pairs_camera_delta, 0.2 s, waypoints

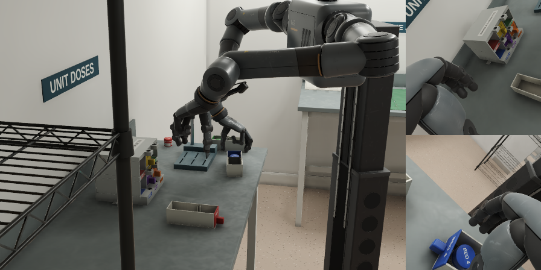R 124 48 2085, -1 95 31, 100 3 -4, 72, tips 17 3 124, 28 91 125, 6 91 125, -13 40 67. L -24 21 1404, 0 95 30, 73 21 -65, 72, tips 17 -2 124, 28 -91 125, 6 -91 124, -13 -40 66. Base. Camera 771, 0 -95 -31

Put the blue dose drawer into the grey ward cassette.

R: position x=+1 y=+0 z=-1 rotation rx=-0.1 ry=+0.0 rz=+0.0 grip=-1 thumb thumb_x=+0 thumb_y=+0 thumb_z=+0 index index_x=+0 index_y=+0 index_z=+0 middle middle_x=+0 middle_y=+0 middle_z=+0 ring ring_x=+0 ring_y=+0 ring_z=+0 | L: position x=+0 y=+0 z=+0 grip=+1 thumb thumb_x=+0 thumb_y=+0 thumb_z=+0 index index_x=+0 index_y=+0 index_z=+0 middle middle_x=+0 middle_y=+0 middle_z=+0 ring ring_x=+0 ring_y=+0 ring_z=+0 | base forward=+0 left=+0 turn_left=+0.0
